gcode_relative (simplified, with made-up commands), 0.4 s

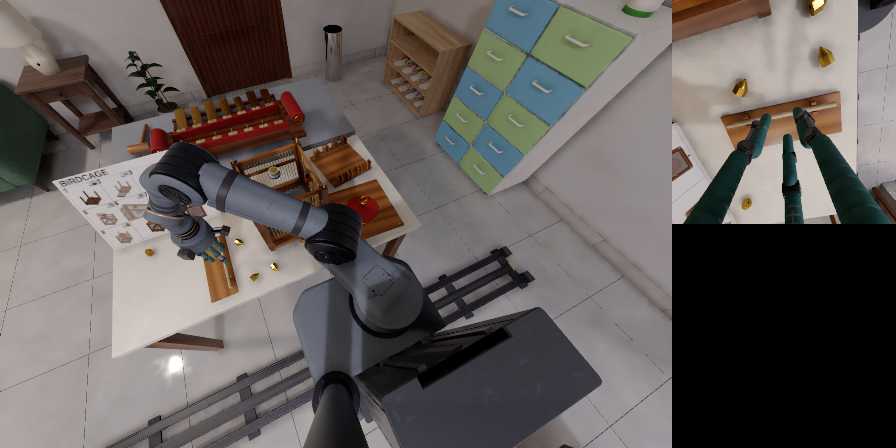R 458 395 86, -1 -1 -100, -86 -51 2, 40. Base. Camera 1 143 873, 45 -20 -87, -41 -91 0

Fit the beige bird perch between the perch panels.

G91 G1 X-3.9 Y6.9 Z-11.5
